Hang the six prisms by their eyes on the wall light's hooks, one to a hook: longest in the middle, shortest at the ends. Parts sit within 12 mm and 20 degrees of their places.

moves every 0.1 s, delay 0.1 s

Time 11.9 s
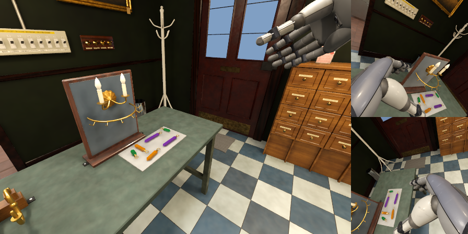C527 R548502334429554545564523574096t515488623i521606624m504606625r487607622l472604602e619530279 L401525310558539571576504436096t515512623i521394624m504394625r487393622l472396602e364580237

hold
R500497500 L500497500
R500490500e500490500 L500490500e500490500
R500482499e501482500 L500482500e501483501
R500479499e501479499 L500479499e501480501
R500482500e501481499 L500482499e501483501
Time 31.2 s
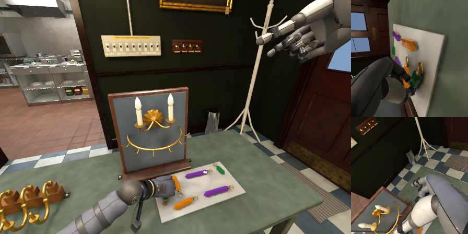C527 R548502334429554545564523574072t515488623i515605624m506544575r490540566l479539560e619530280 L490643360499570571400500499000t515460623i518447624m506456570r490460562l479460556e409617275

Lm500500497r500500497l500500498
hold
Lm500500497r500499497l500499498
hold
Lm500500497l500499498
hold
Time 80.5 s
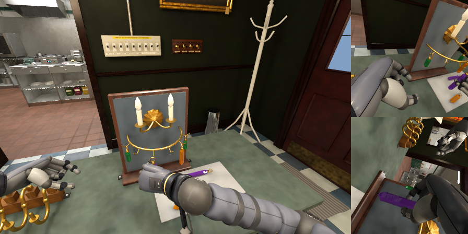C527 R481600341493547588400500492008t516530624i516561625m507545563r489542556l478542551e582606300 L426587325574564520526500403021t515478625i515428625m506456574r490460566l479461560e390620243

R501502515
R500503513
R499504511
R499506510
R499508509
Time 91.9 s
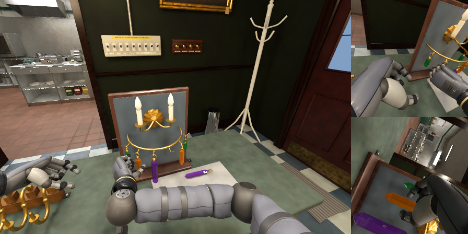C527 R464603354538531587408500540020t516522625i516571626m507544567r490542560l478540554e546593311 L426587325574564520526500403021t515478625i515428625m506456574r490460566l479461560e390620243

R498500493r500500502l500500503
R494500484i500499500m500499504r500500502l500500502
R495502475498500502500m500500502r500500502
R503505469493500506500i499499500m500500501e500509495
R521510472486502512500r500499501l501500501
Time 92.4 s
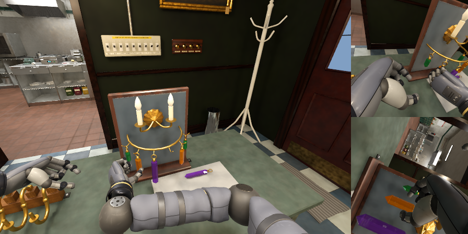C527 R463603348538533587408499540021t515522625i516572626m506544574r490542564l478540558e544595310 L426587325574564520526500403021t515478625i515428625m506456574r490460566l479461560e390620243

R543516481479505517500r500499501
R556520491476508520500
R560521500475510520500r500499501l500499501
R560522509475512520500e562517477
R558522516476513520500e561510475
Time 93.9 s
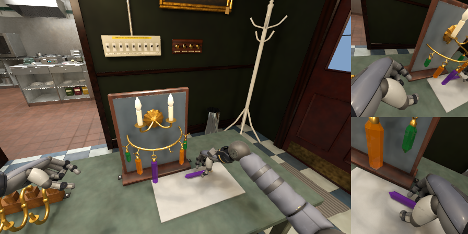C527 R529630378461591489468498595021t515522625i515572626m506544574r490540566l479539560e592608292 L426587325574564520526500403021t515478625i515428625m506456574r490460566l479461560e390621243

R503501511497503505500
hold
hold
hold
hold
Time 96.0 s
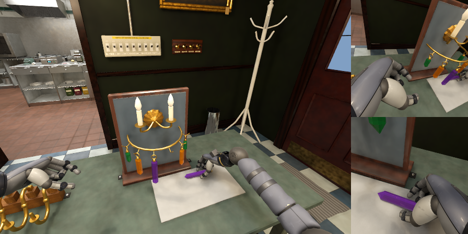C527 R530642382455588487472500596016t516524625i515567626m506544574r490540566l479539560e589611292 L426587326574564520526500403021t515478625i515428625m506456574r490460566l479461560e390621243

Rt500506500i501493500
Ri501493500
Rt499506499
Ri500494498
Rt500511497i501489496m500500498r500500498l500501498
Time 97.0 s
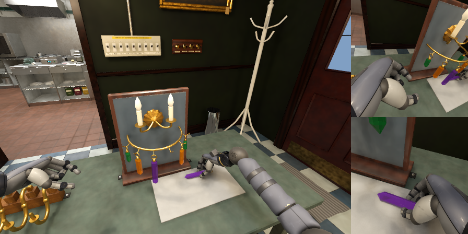C527 R530641382455588487472500596009t515528625i515561626m506544570r490540561l479539556e589611292 L426587325574564520526500403021t515478625i515428625m506456574r490460566l479461560e390621243

R500467496504496499500m500500497r500501497l500500498
R500462491510491498500t501509498i501491497m500500497l500501498
R498463484517484496500t502511497i502490496m500500497r500501498l500501498
R496467477523479494500t502513497i502488496m500500497r500501498l500501498
R494472474526477494500t502514496i502487496m500500497r500501498
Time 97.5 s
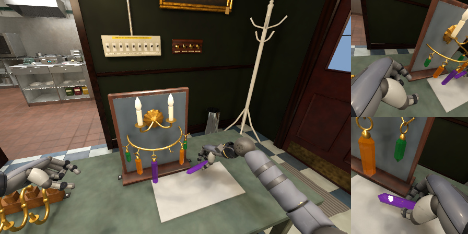C527 R529624377461592497454483587009t515528625i516560626m506544566r490541558l478540553e594608291 L426587325574564520526500403021t515478625i515428625m506456574r490460566l479461560e390621243

R493477474526476493500t501516495i502485495m500501498l500501499
R491482475526477492500t502517495i503484494r500501499l500501499
R489484476527477492500
R486485477527478491500m500500499
R484486478526478491500
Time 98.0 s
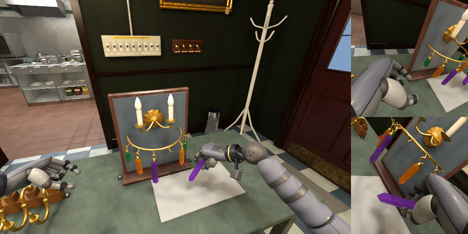C527 R524611363470589534417458537009t516529624i516560626m506545563r490542556l478542551e604608282 L426587325574564520526500403021t515478625i515428625m506456574r490460566l479461560e390621243

R482488479526478490500
R480489481527478490500
R478490482527479490500
R477490483527479490500
R477491484526480490500
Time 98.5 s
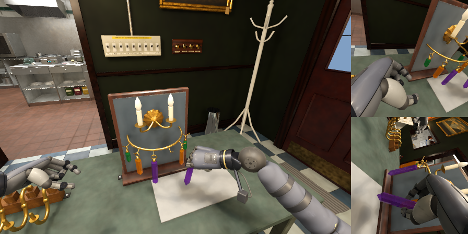C527 R514605355467572561406469486009t516529624i516560626m506545562r490542556l478542551e605608282 L426587325574564520526500403021t515478625i515428625m506456574r490460566l479461560e390621243

R479492487525481491500
R482494489522484493500
R485495491517487494500
R489496493512490496500
R493497496508494497500
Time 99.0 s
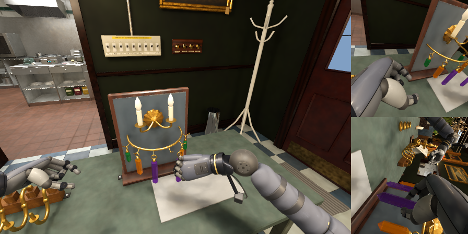C527 R503601348454549574414497449009t516529624i516560626m506545562r490542556l478542551e602607285 L426587325574564520526500403021t515478625i515428625m506456574r490460566l479461560e390621243

R497499498504497499500
R499499499501499500500
R500500500
hold
hold
hold
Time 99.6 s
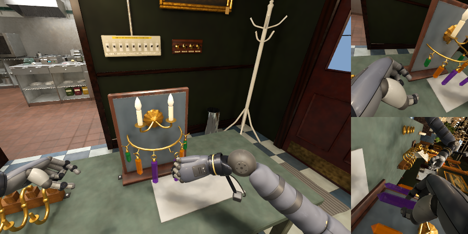C527 R502600348453547575416500446009t516529624i516560626m506545562r490542556l478542551e602607285 L426587325574564520526500403021t515478625i515428625m506456574r490460566l479461560e390621243

R497500506
R493501512499499500500
R492502513
R494503511
R495505508
R495507507
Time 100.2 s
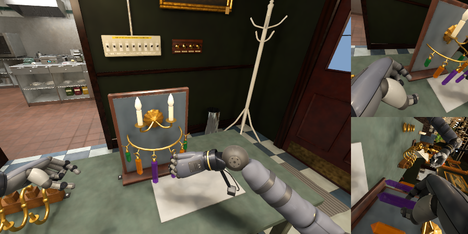C527 R499601353452548574416499446009t516529624i516560626m506545562r490542556l478542551e598608289 L426587325574564520526500403021t515478625i515428625m506456574r490460566l479461560e390620243

R495507507
R497506506
R498505503
R499504501
hold
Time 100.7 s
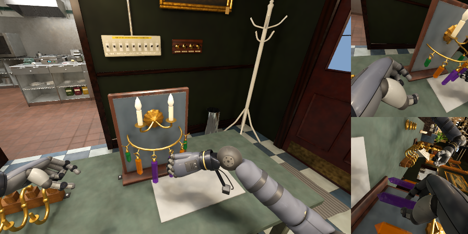C527 R496605357452548574416499446009t516529624i516560626m506545562r490542556l478542551e595609290 L426587325574564520526500403021t515478625i515428625m506456574r490460566l479461560e390621243

hold
Rt503516495r499501499
hold
Rt502512497i501488496
R500500500t499504499i500496499r501500500
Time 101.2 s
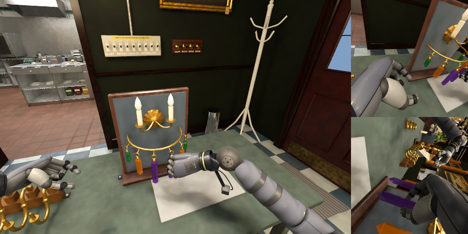C527 R496605357452547574416499446009t518529624i516560626m506545562r490543556l478542551e595609290 L426587325574564520526500403021t515478625i515428625m506456574r490460566l479461560e390621243

R500501500t498499500i500501500
Rt499498500i501502500
Rt499497500i500503500
Rt500496500i500504500
Rt499494500i499509500m500499505r499500503l500498504
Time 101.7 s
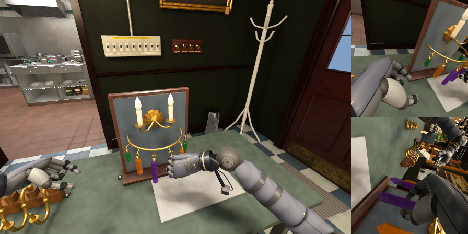C527 R496606357452547574416499446013t516526625i516563626m506545562r491543556l478542551e595609290 L426587325574564520526500403021t515478625i515428625m506456574r490460566l479461560e390621243

R501500499t499497500m500498507r499499504l500499503
R504500494i499505500m500499508r500498507l501498506
R508500487m500500506l501499504
R514500479500499500500m500500505r500500503l500500503
R518499473500498500500m500500502r500500502l500500502
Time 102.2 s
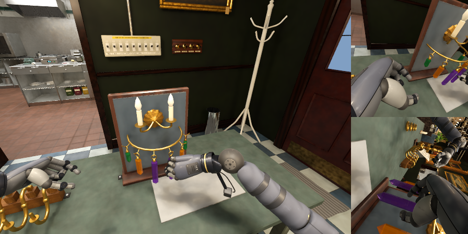C527 R499606353452548574416499446021t515522624i515572626m506544572r490541563l479539557e600609286 L426587325574564520526500403021t515478625i515428625m506456574r490460566l479461560e390621243

R521500470500491500500m500500502r500500502
R523501469500484500500r500499502
R520500475500482500500l501500501
R514499482500483500500r500499501
R509500488499486500500
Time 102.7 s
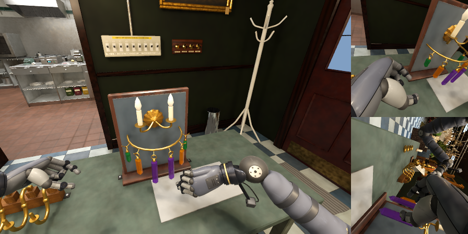C527 R508606338439547563428500430021t515522625i515572626m506543574r490541565l479539559e609607278 L426587326574564520526500403021t515478625i515428625m506456574r490460566l479461560e390621243

R506500493499491500500
R503500497500495500500
R501500499
hold
hold
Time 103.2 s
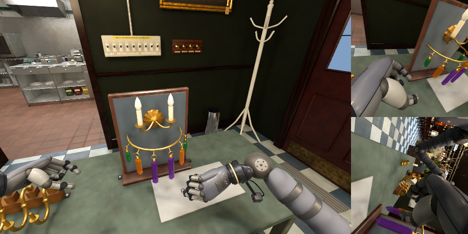C527 R511606334429547553440499420021t515522625i515572626m506543574r490540566l479539559e610607277 L426587325574564520526500403021t515478625i515428625m506456574r490460566l479461560e390621243

hold
hold
hold
hold
hold
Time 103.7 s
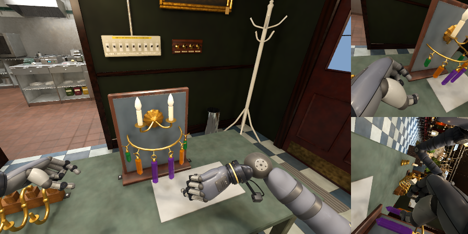C527 R511606334430547553440499420021t515522625i515572626m506543574r490540566l479539559e610607277 L426587325574564520526500403021t515478625i515428625m506456574r490460566l479461560e390621243

hold
hold
hold
hold
hold
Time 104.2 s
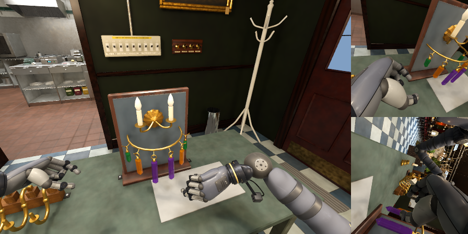C527 R511606334430547553440499420021t515522625i515572626m506543574r490540566l479539559e610607277 L426587325574564520526500403021t515478625i515428625m506456574r490460566l479461560e390621243

done
